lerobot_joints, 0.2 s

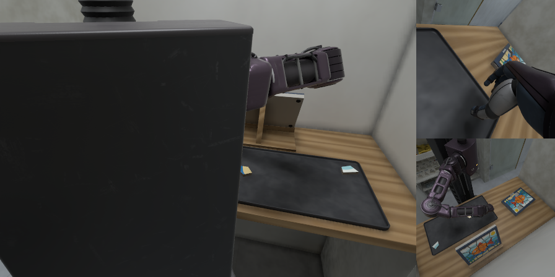R joints 95 77 -121 119 110 -37 -53, 368 -211 886, 1 2 -100, 23 97 2, 30, tips 13 10 104, 12 68 106, 6 36 62, -8 34 55, -19 34 49. Torso joints 666. Base. Camera -325 -34 1307, 83 -23 -50, -27 -96 0
{"j1.pos": 94.8, "j2.pos": 76.7, "j3.pos": -120.6, "j4.pos": 119.0, "j5.pos": 109.8, "j6.pos": -37.4, "j7.pos": -52.7, "grip.pos": 37, "thumb_x.pos": 12.8, "thumb_y.pos": 9.8, "thumb_z.pos": 104.4, "index_x.pos": 12.4, "index_y.pos": 68.2, "index_z.pos": 105.5, "middle_x.pos": 5.6, "middle_y.pos": 36.4, "middle_z.pos": 62.0, "ring_x.pos": -8.5, "ring_y.pos": 33.8, "ring_z.pos": 55.5, "little_x.pos": -18.6, "little_y.pos": 33.6, "little_z.pos": 49.1, "t1.pos": 665.9, "forward.pos": 0.0, "left.pos": 0.0, "turn_left.pos": 0.0}

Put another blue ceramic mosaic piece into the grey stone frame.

{"j1.pos": 93.3, "j2.pos": 88.3, "j3.pos": -119.0, "j4.pos": 120.2, "j5.pos": 116.1, "j6.pos": -48.7, "j7.pos": -72.7, "grip.pos": 37, "thumb_x.pos": 12.8, "thumb_y.pos": 9.4, "thumb_z.pos": 104.5, "index_x.pos": 12.4, "index_y.pos": 68.4, "index_z.pos": 105.5, "middle_x.pos": 5.7, "middle_y.pos": 36.2, "middle_z.pos": 61.7, "ring_x.pos": -8.5, "ring_y.pos": 33.8, "ring_z.pos": 55.5, "little_x.pos": -18.2, "little_y.pos": 33.6, "little_z.pos": 48.3, "t1.pos": 666.0, "forward.pos": 0.1, "left.pos": 0.0, "turn_left.pos": 0.0}
